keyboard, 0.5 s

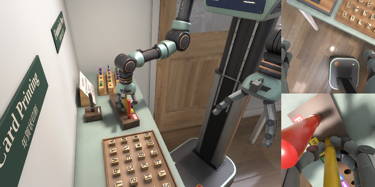R -68 558 698, -2 100 0, -100 -2 6, 6, tips 0 -12 144, 12 11 145, -12 10 146. L 279 356 373, -30 93 -22, -60 0 80, 126, tips 0 75 145, 12 -74 147, -12 -74 147. Base. Camera 625, 0 56 83, 100 0 0

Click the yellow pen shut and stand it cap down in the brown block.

R> a1 r3 s1 z6 thumb 0 -15 6 index 0 13 4 middle 0 11 3
